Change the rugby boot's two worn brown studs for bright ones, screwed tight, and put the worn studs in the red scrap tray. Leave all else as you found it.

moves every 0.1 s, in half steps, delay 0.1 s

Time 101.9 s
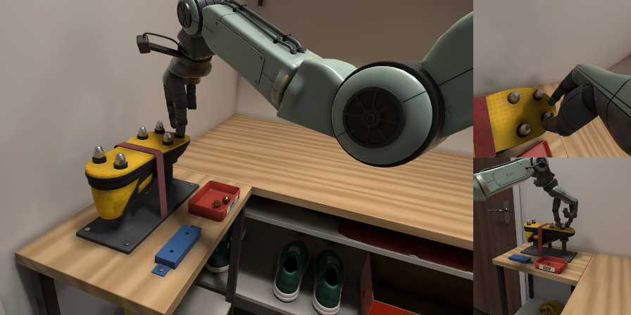C523 R474552409500600500464500593015t515530649i521576650m508552590r487548580e545517321

R525500476t501502500
R533500491t499499500
R532500510t498498500
R528502524
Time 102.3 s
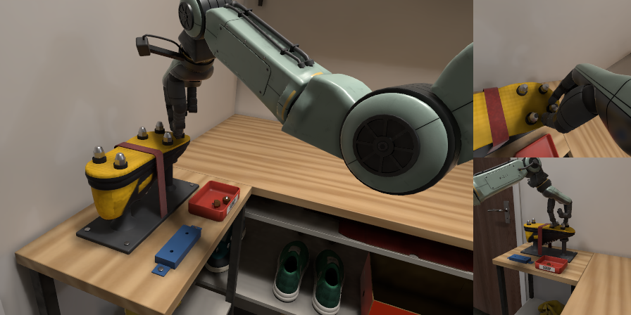C523 R476552404499600501463499593011t521537649i521581651m508552590r487548580e548521317

R518502528i499492498
R507500519i500494499
Ri500499500
Ri500501500
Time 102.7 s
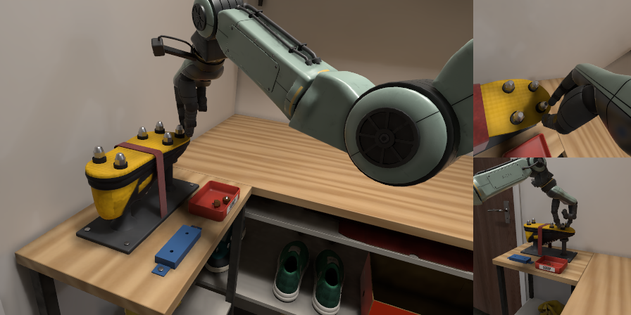C523 R480553409500600500464500593009t520535649i521575650m508552590r487548580e549520320

hold
R498498502
R489498510
R476500515
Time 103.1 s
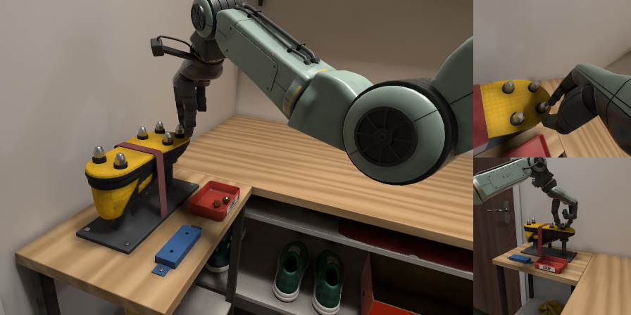C523 R479553409500600500464500593010t520535649i521576650m508553590r487548580e549520320

R469500506
R469500492
R475502477t505506500
R486502470t507509499
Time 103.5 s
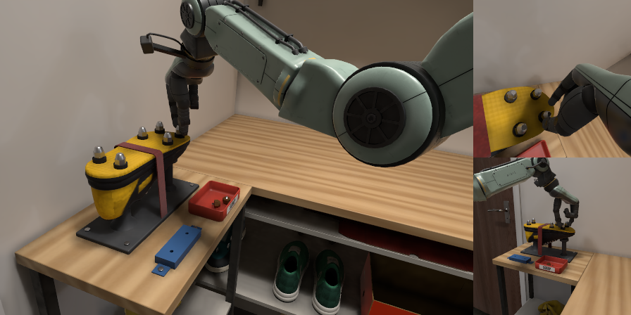C523 R474552410500600500464500593016t515529649i521576650m508553590r487548580e545516322

R506502471t505508499
R525500476t501501500
R533500491t499498500
R533500508t498498500
